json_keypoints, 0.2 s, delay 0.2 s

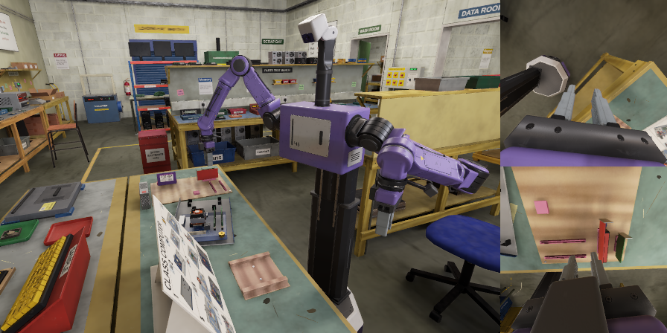R 288 -524 121, 0 1 -100, -22 -98 -1, 27. L 329 419 176, 0 0 -100, 99 17 0, 33. Base. Camera 1037 675 599, -62 -71 -34, -75 66 -2
{"right": {"points": [288.0, -525.1, 241.0, 293.5, -500.8, 121.3, 283.3, -547.1, 120.8]}, "left": {"points": [328.6, 419.7, 295.8, 354.8, 423.8, 175.9, 302.8, 414.8, 175.8]}, "base": [0.0, 0.0, 0.000]}

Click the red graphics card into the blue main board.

{"right": {"points": [264.5, -571.9, 227.7, 273.3, -549.8, 107.7, 256.4, -594.1, 107.7]}, "left": {"points": [329.1, 420.1, 295.5, 355.3, 424.3, 175.5, 303.2, 415.3, 175.5]}}
